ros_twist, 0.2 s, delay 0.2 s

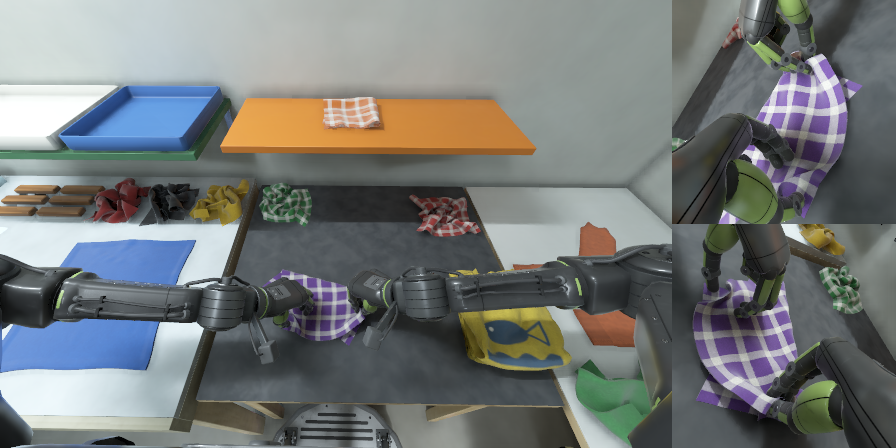R 350 -53 31, 0 0 -100, 71 70 0, 0, tips 16 40 125, 25 50 125, 8 51 126, -10 43 56, -22 41 51. L 334 100 15, 1 0 -100, -68 74 -1, 33, tips 15 -23 124, 24 -71 125, 6 -70 125, -10 -40 66, -22 -39 59. Base. Camera 101 2 610, 66 1 -75, 2 -100 0

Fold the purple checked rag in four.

right_twist: {linear: {x: 0.000, y: 0.000, z: 0.000}, angular: {x: 0.00, y: 0.00, z: 0.00}}
right_gripper: {position: 0.000}
right_thumb: {thumb_x: 0.000, thumb_y: 0.000, thumb_z: 0.000}
right_index: {index_x: 0.000, index_y: 0.000, index_z: 0.000}
right_middle: {middle_x: 0.000, middle_y: 0.000, middle_z: 0.000}
right_ring: {ring_x: 0.000, ring_y: 0.000, ring_z: 0.000}
right_little: {little_x: 0.000, little_y: 0.000, little_z: 0.000}
left_twist: {linear: {x: 0.008, y: -0.009, z: 0.000}, angular: {x: 0.00, y: 0.00, z: 0.00}}
left_gripper: {position: 0.022}
left_thumb: {thumb_x: 0.000, thumb_y: -0.009, thumb_z: 0.000}
left_index: {index_x: 0.000, index_y: 0.012, index_z: 0.000}
left_middle: {middle_x: 0.000, middle_y: 0.013, middle_z: 0.000}
left_ring: {ring_x: 0.000, ring_y: 0.000, ring_z: 0.000}
left_little: {little_x: 0.000, little_y: 0.000, little_z: 0.000}
cmd_vel: {linear: {x: 0.000, y: 0.000}, angular: {z: 0.00}}
